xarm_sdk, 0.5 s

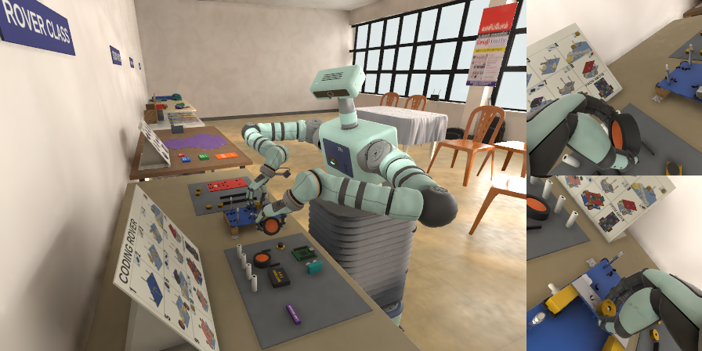R 489 -3 78, -1 0 -100, 99 11 -1, 18, tips 12 25 104, 20 56 105, 5 54 104. L 522 231 116, -7 -34 -94, -98 20 0, 50, tips 14 -8 105, 20 -71 105, 5 -70 105. Base. Camera 793 921 560, -31 -88 -35, -94 34 -1
right.set_servo_cartesian([488.6, -3.2, 77.5, -179.2, -0.3, 96.2])
right.set_gripper_position(187)
right.move_thumb(12.5, 24.7, 104.0)
right.move_index(19.9, 55.8, 104.9)
right.move_middle(4.8, 54.2, 104.5)
left.set_servo_cartesian([522.1, 230.8, 116.0, -179.8, -20.1, -101.7])
left.set_gripper_position(524)
left.move_thumb(13.7, -8.3, 104.6)
left.move_index(19.7, -70.7, 105.4)
left.move_middle(4.9, -70.4, 105.3)
base.move(0.0, 0.0, 0.0)

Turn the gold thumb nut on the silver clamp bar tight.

right.set_servo_cartesian([489.4, -2.8, 80.0, -179.8, -0.1, 129.3])
right.set_gripper_position(251)
right.move_thumb(12.2, 22.6, 104.1)
right.move_index(19.9, 58.6, 104.9)
right.move_middle(4.8, 57.3, 104.5)
left.set_servo_cartesian([522.2, 230.3, 116.2, -179.7, -20.1, -101.7])
left.set_gripper_position(366)
left.move_thumb(13.7, -22.3, 102.6)
left.move_index(19.0, -62.3, 105.1)
left.move_middle(5.9, -64.4, 104.3)
base.move(0.0, -0.1, 0.0)
